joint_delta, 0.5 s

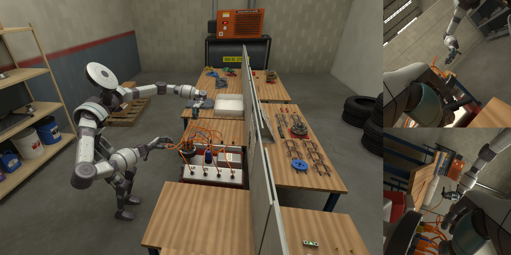R joints 89 67 -96 135 -51 -26 38, 608 -80 200, 96 21 -17, -19 97 14, 22, tips 21 37 153, 33 80 154, 9 79 154. L joints 106 55 -88 62 -30 89 72, 756 369 200, 2 -44 -90, 30 86 -41, 12, tips 22 -42 152, 34 -76 154, 9 -73 154. Torso joints 460. Base. Camera 1006 -1361 1148, -15 84 -52, 99 15 -4

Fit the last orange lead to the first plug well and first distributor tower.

R499499499499500499499499t500500500i500500500m500500500 L458580573602679398502488t504468487i497517494m499514493 B500500500
